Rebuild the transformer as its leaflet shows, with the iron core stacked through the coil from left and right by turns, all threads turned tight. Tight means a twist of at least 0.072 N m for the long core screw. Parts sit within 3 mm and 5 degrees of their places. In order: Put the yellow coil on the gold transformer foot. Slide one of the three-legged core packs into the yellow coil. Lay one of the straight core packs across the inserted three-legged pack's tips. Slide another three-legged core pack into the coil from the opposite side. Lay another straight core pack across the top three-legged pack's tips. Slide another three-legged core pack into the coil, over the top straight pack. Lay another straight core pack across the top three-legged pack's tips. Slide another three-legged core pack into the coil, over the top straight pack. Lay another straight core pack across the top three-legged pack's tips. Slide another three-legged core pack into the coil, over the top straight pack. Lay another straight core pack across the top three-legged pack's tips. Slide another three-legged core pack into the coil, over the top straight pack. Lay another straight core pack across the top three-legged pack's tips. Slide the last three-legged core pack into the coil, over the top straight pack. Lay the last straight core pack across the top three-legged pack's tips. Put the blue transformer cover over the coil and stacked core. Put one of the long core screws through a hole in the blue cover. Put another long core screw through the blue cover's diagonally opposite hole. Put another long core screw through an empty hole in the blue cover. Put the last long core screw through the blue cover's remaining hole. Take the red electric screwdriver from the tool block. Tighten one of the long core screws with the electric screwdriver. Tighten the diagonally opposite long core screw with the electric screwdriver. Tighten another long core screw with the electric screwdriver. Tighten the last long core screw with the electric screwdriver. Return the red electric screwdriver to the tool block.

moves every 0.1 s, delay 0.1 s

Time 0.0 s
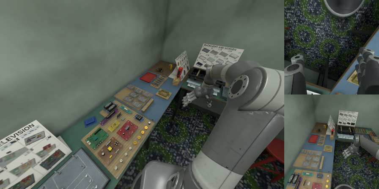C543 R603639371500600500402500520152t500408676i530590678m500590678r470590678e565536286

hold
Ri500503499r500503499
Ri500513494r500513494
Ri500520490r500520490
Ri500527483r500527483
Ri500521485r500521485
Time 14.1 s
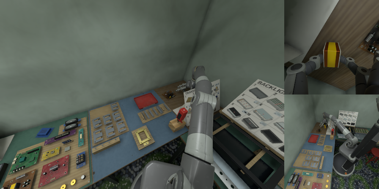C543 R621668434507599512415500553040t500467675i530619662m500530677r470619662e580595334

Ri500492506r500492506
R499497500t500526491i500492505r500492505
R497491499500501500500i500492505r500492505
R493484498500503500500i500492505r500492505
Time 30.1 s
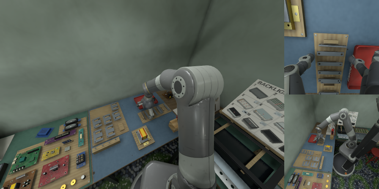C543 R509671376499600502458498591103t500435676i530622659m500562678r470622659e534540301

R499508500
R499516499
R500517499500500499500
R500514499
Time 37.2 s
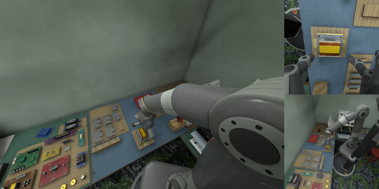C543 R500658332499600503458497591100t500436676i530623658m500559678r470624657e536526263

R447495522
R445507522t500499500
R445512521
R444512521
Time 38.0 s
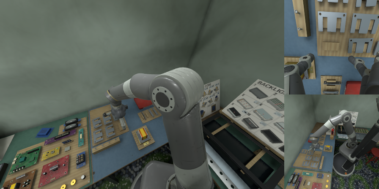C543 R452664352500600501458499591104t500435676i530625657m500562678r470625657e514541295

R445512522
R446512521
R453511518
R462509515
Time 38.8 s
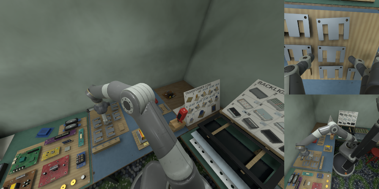C543 R421671364500600502458498591104t500435676i530625657m500562678r470625657e493562308

hold
R500500500
R500501500
R500508502500499501500
R500515503
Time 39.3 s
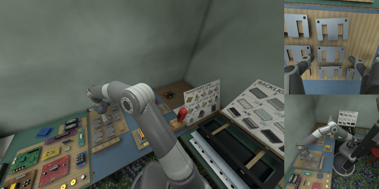C543 R421671364499600502458498591104t500435676i530625657m500562678r470625657e494562309

R500517502
R499513501
R500508500
hold
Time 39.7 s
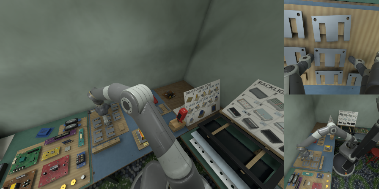C543 R421678365499600502457498590104t500435676i530625657m500562678r470625657e492565310

hold
R501500498t500502500m500492500
Rt500505500i500499501m500496500
R501501498t500514500i500497503m500483500r500497502
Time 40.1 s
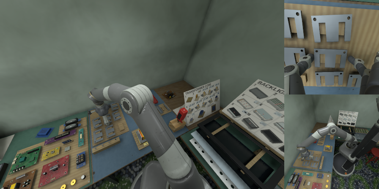C543 R421678365499600502457498590097t500437676i530625657m500558678r470625657e493565310

Rt500525498i500494506m500469496r500494505
Rt500532496i500491508m500459492r500493506
Ri500490508r500492506
Rt500533496i500491507m500458491r500492506
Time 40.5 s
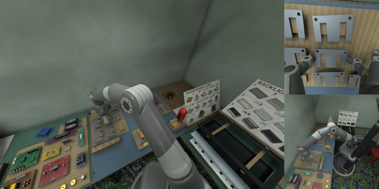C543 R421678364499600502457498590089t500441676i530617663m500554678r470618662e493565310

R500500501t500531497i500493505m500460492r500492506
R500497502t500528497m500463493r500492505
R500493502500501500500t500526498i500497502m500465494r500492505
R505481499500505501500i500497502m500466494r500493504
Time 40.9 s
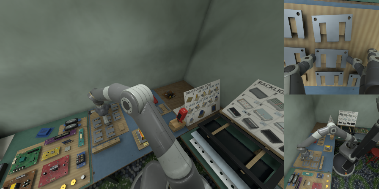C543 R421677365499600502458498591089t500442676i530609670m500554678r470607670e493564310

R513471496501512501500t500525498m500467495r500492504
R527468491501526500500t500524498
R539472486500538500500r500494503
R547478485499543500500r500495502
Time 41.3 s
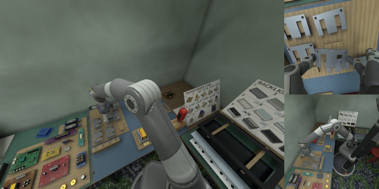C543 R432665361499600503495496600089t500442676i530607671m500555678r470599674e501551301

R550482484499546500500
R550484483499548499500
R550484483499548499500
R551485483499548500500
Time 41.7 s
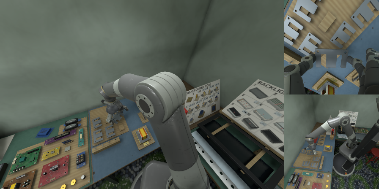C543 R454657354500600503563497578089t500442676i530606671m500555678r470595676e511539288

R552485484499548500500
R551484484499548499500
R550484483499548499500
R551485483499548499500
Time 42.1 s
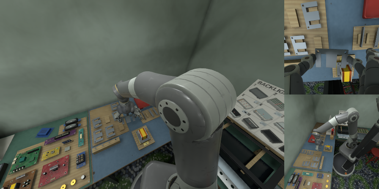C543 R477651346501600502599499513089t500442676i530606671m500555678r470595676e523530274

R552484484499548499500
R551484484499548499500
R551487483499548499500
R551496484499547499500
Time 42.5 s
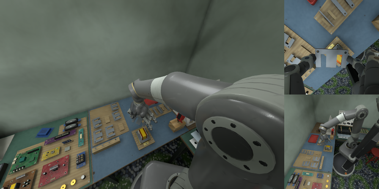C543 R500644338501600500581499442089t500442676i530606671m500555678r470595676e535526261

R547509485499544499500
R533531490499531499500
R518549495499517499500
R506550498500507499500
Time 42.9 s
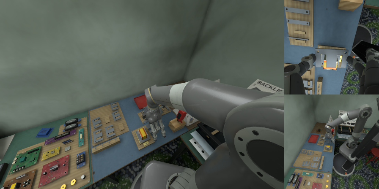C543 R514657334501600498544498410089t500442676i530606671m500555678r470595676e537526261

R502541499
R501527499
R500516501
R499507500
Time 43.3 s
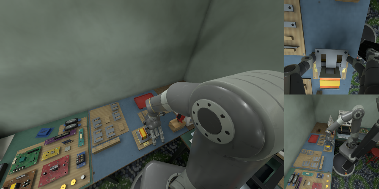C543 R515671333501600498543498410089t500442676i530606671m500555678r470595676e531528270

hold
hold
hold
R496501499
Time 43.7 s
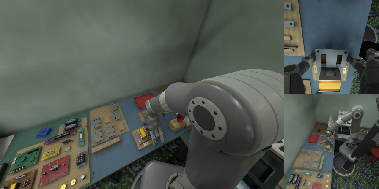C543 R515671333501600499543498410089t500442676i530606671m500555678r470595676e531528271

R492502497
R488502495
R485500494
R482499492
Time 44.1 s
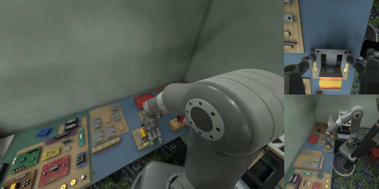C543 R510672331501600499543498410089t500442676i530606671m500555678r470595676e529528271

R480499490
R482499491
R486500494
R493502497
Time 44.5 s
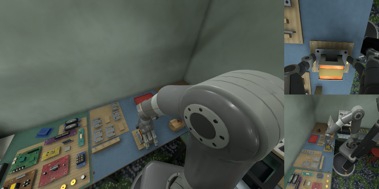C543 R502672328502600499543498410089t500442676i530606671m500555678r470595676e528528270

R498504499499500500500
hold
hold
hold
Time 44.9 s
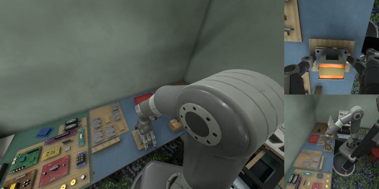C543 R502673327502600498543497410089t500442676i530606671m500555678r470595676e527529271

R500499499
hold
hold
R500500500
hold
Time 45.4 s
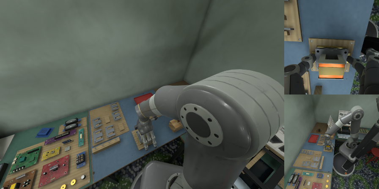C543 R501673327502600498543497410089t500442676i530606671m500555678r470595676e527529270

R500500500
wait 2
R500500500t500512500m500483499
Rt500499500m500499500
Rt500498500m500501500
Rt500497500m500502500
Rt500497500m500503500
Rt500493500i500505496m500507500r500508496
Rt500491500i500510493m500509500r500519490
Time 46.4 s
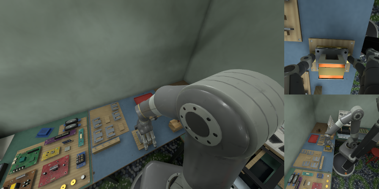C543 R501673327502600498543497410099t500437676i530607671m500560678r470597675e527529271

Rt500493500i500514489r500520488
Ri500511491r500517488
Ri500505496r500512491
Ri500507494r500508494
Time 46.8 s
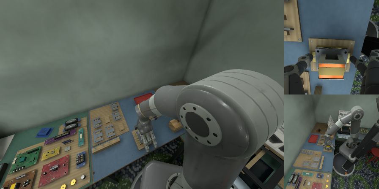C543 R501673327502600498543497410112t500431676i530617663m500567678r470620661e527529271

Ri500508493r500504496
Ri500505496
Ri500503497r500502498
hold
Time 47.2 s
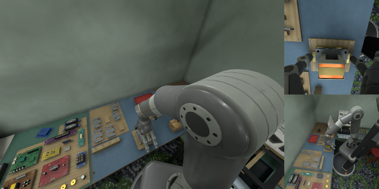C543 R501673327502600498543497410113t500431676i530624658m500567678r470620661e527529271

hold
R500491500t500501500m500499500r500503497
R500480500500499500500t500508501i500497502m500488501r500501499
R500464502500495500500t500503500i500501500m500498500r500502498
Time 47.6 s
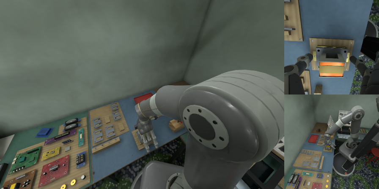C543 R501669327501600498543498410108t500432676i530624658m500564679r470621660e529528267

R500454506500489500500t500507500i500499501m500491500r500502498
R500464513500476500500t500516500i500496504m500478499r500499501
R500481519500463500500t500499500i500501500m500498500r500504497
R499495523499457499500i500502498m500509499
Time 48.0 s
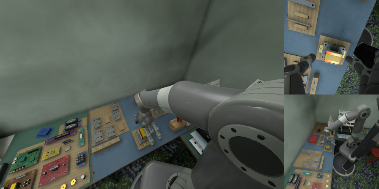C543 R501654333501600499573499431082t500443677i530622659m500548679r470621661e535526261

R500504523500456499500t500493499
R500509523500456500500i500503497r500503497
R500511524500456500500m500503500
R500511524500455500500r500503497
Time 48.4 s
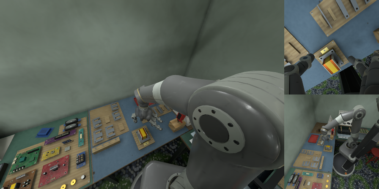C543 R501657343503600500600497494102t500436676i530622659m500562678r470622659e530528271

R500510522500455500500e490506518
R500509522501456500500
R500510523501456500500
R501510524500456500500
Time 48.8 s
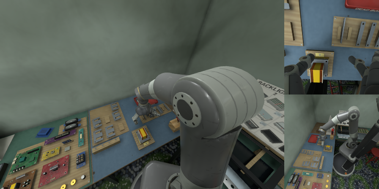C543 R501662354502600502580497560103t500436676i530623659m500562678r470622659e526531280

R500510524500455501500
R500510524501454501500
R500510524501454500500
R500510523500454500500
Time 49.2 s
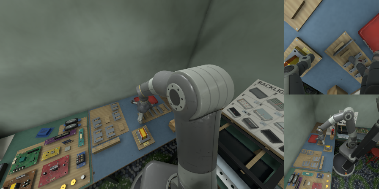C543 R501666365500600502521498598103t500436676i530623659m500562678r470622659e526536290

R500510522500458500500
R501508519501464500500
R500505513501474500500
R500503508501484500500
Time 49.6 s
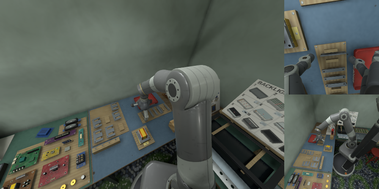C543 R501670373499600502466498594103t500436676i530623659m500562678r470622659e529540298

R500502504500492500500
hold
hold
R500508501501500501500
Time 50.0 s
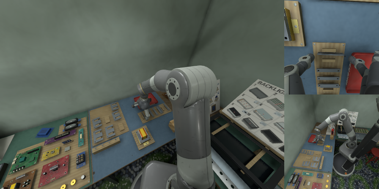C543 R501671374499600502459498591103t500436676i530623659m500562678r470622659e529540300

R501516501
R501517501
R500514500
R500508499
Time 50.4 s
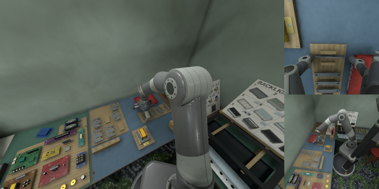C543 R501678374498600502459497591103t500436676i530623659m500563678r470622659e529543303

hold
hold
hold
R501501500t500505500i500502498m500496500r500503497
R502501500m500489500
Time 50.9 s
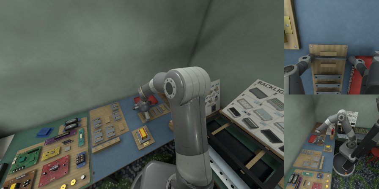C543 R501678374498600503459497591103t500436676i530623659m500562678r470622659e529543304

hold
Rt500499500m500495500r500503497
Rt500504501m500494500
Rt500516500i500499500m500477497r500499500
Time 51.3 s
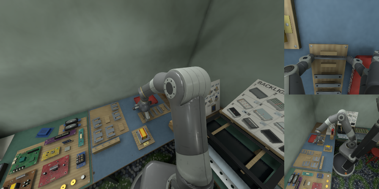C543 R502678374498600503459497591093t500437676i530622660m500554678r470621660e529543304

Rt500527498i500496504m500462493r500496503
R500500500t500530497i500493505m500460491r500494505
R499498499t500532497i500493505m500460492r500495504
R497496499t500528498i500492506m500464493r500496503
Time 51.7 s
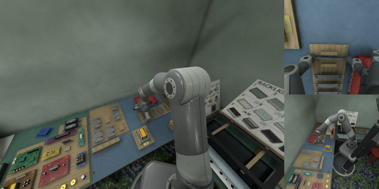C543 R502678374498600502459497591089t500439676i530614666m500552678r470613667e529543303

R495497498t500525498i500492505m500467494r500496502
R494499498t500523499m500469495r500497502
R494501497t500522499i500497502m500470496r500498501
R495501497i500494503m500471496r500495503
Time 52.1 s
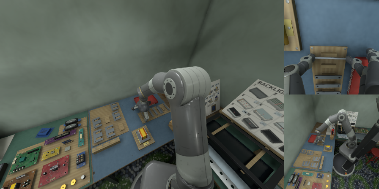C543 R499678373498600503459497591089t500439676i530606671m500552678r470609670e528542303

R496502498t500521499r500496503
R498503499i500497502r500496502
Ri500496502m500470495r500499501
R500502500500500500500
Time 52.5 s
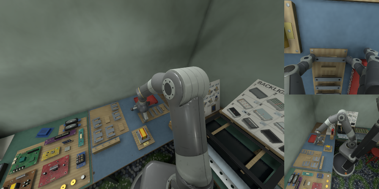C543 R498678372499600502459497591089t500440676i530601674m500552678r470603673e527543303

Ri500499500
Ri500499500r500503498
R500500500
R500494499i500497501
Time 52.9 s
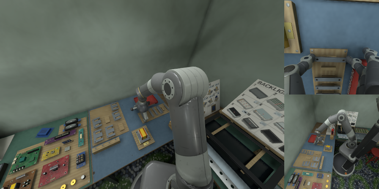C543 R498678372499600502459498591089t500440676i530597675m500552678r470606672e527543303

R499485496501500500500
R497475487501500499500
R495469476501500498500
R494470469501500497500
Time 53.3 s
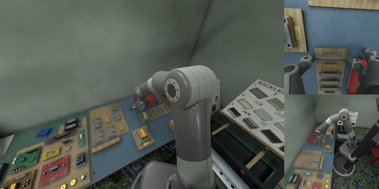C543 R497668367500600504459497591089t500440676i530595676m500553678r470606672e528537293

R493473464501500496500t500527498m500463493
R492474459502500495500t500531496m500457490
R490472454502499495500t500532496m500456489
R489470451501499495500i500499500m500455489
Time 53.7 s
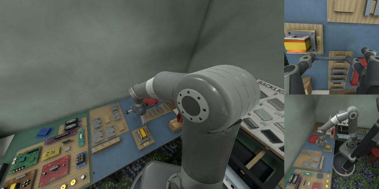C543 R493656349506600508458496591089t500440676i530595676m500552678r470606672e530529275

R489471450501500495500
R489481448501500494500
R489495449501499494500
R492521465501500496500
